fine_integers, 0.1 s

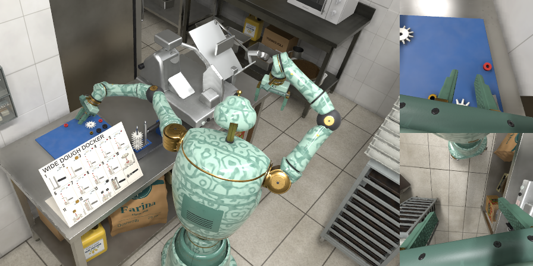R 338 -85 459, 0 0 -100, 0 100 0, 110. L 144 819 78, -56 38 -74, 56 83 0, 31. Base. Camera -979 -215 1498, 67 22 -71, 40 -91 11
33757,-8456,45885,3,31409,65,11000,14378,81886,7827,-7099,-23167,-2722,3122,0,0,0

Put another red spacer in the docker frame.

33748,-8458,45858,3,31409,70,11000,14053,84429,7084,-9132,-22596,-3521,3122,-4,1,-3
